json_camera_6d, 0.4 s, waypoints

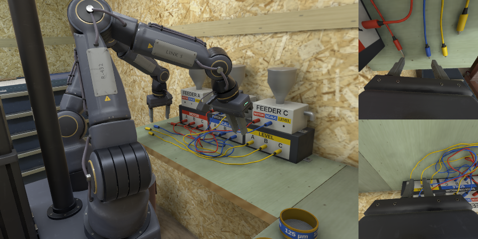R 180 28 772, 38 77 52, -62 -21 76, 22. L -96 -8 1250, -4 86 50, -89 20 -41, 72. Base. Camera 1180, -5 -95 -30
{"right": {"position": [0.180, 0.028, 0.772], "rotation": [-0.690, 0.608, -0.393, -0.616, -0.206, 0.761], "gripper": 0.022}, "left": {"position": [-0.096, -0.008, 1.250], "rotation": [0.455, 0.462, -0.761, -0.890, 0.198, -0.412], "gripper": 0.072}, "base": [0.000, 0.000, 0.000]}

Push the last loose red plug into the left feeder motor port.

{"right": {"position": [0.162, 0.048, 0.764], "rotation": [-0.691, 0.603, -0.399, -0.615, -0.201, 0.762], "gripper": 0.022}, "left": {"position": [-0.052, -0.013, 1.241], "rotation": [0.295, 0.636, -0.713, -0.953, 0.142, -0.268], "gripper": 0.072}, "base": [0.000, 0.000, 0.000]}
